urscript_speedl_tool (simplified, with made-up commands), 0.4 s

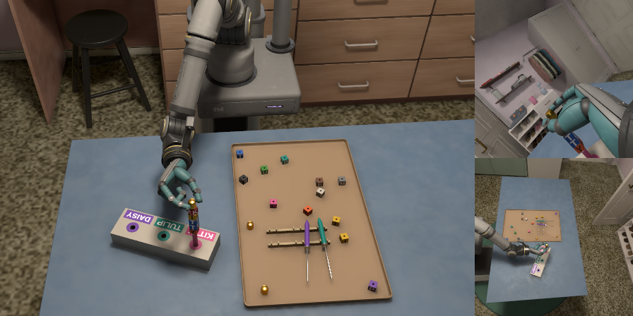R -86 833 698, 66 3 -75, -75 -2 -67, 7, tips 12 26 104, 13 55 105, 5 37 54. Base. Camera 1852, 0 71 70, 100 0 0

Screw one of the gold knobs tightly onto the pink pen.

speedl(in_tool([-0.003, 0.005, -0.002, 1.10, -0.02, -0.04]), a=5)
rq_move(245)
set_thumb([0.003, 0.008, 0.003])
set_index([0.000, -0.012, -0.001])
set_middle([0.000, 0.000, 0.016])
set_base([0.000, 0.000, 0.000])
